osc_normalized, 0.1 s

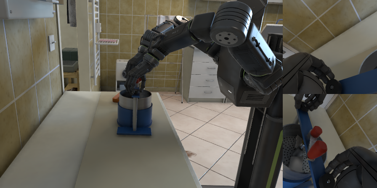R 535 -58 997, 0 -3 -100, 76 65 -2, 33, tips 12 17 104, 18 62 105, 3 62 105, -11 62 102, -23 63 92. L 536 140 997, -1 -1 -100, -93 -38 1, 32, tips 13 -17 104, 18 -62 105, 3 -63 105, -11 -62 102, -23 -64 92. Base. Camera 538 997 1275, -3 -95 -32, -100 1 4

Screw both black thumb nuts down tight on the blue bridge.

[0.005, 0.002, 0.000, -0.005, -0.003, 0.114, 0.43, 0.000, 0.000, 0.000, 0.000, 0.000, 0.000, 0.000, 0.000, 0.000, 0.000, -0.009, 0.000, 0.000, 0.000, 0.000, -0.002, -0.003, 0.002, 0.000, -0.008, 0.113, 0.42, 0.000, 0.000, 0.000, 0.000, 0.000, 0.000, 0.000, 0.000, 0.000, 0.000, 0.007, 0.005, 0.000, 0.000, 0.000, 0.000, 0.000, 0.000]
